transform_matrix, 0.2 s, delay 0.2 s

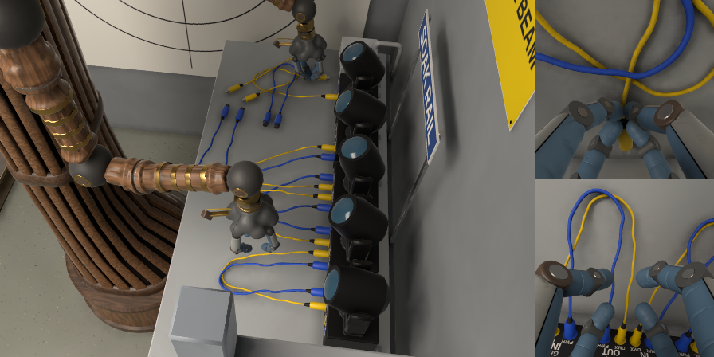R 544 -306 159, 8 1 -100, 57 82 6, 43, tips 0 -31 179, 32 0 179, 1 31 179, -31 0 179. L 645 476 21, 16 -1 -99, -69 71 -12, 7, tips 0 11 179, 13 -2 180, 1 -16 176, -16 0 176. Base. Camera 632 -955 1391, -5 57 -82, 99 12 2
right matrix: -0.816 0.572 0.085 0.544 0.575 0.818 0.014 -0.306 -0.062 0.060 -0.996 0.159; gripper: 0.043; thumb: 0.000 -0.031 0.179; index: 0.032 0.000 0.179; middle: 0.001 0.031 0.179; ring: -0.031 0.000 0.179
left matrix: -0.706 -0.690 0.159 0.645 -0.700 0.714 -0.010 0.476 -0.107 -0.118 -0.987 0.021; gripper: 0.007; thumb: 0.000 0.011 0.179; index: 0.013 -0.002 0.180; middle: 0.001 -0.016 0.176; ring: -0.016 0.000 0.176
base: 0.000 0.000 0.000

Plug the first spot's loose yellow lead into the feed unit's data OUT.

right matrix: -0.816 0.572 0.085 0.545 0.575 0.818 0.015 -0.306 -0.061 0.061 -0.996 0.159; thumb: 0.000 -0.031 0.178; index: 0.032 0.000 0.178; middle: 0.000 0.031 0.179
left matrix: -0.706 -0.690 0.160 0.646 -0.700 0.714 -0.009 0.476 -0.108 -0.119 -0.987 0.020; gripper: 0.036; thumb: 0.000 0.030 0.179; index: 0.026 0.000 0.179; middle: 0.000 -0.027 0.179; ring: -0.027 0.000 0.179
